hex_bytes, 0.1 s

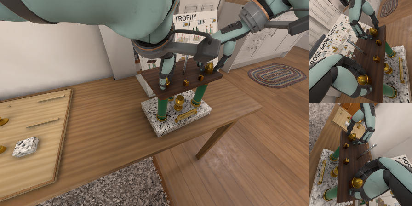R 160 176 302, 0 100 0, -98 0 20, 24, tips 12 21 104, 20 57 105, 5 57 105. L 27 177 235, 0 100 0, -31 0 -95, 23, tips 13 -21 104, 20 -56 105, 5 -57 105. Base. Head 0 21. Camera 367, 0 74 67, 100 0 0

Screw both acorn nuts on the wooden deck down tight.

7FD7FD7FE81480B99EFFF80B8957C07F37B47E77FD7B37E08008008008007FB94CFFF80C7657C07F584B7E77FD84D7E0800800800800800
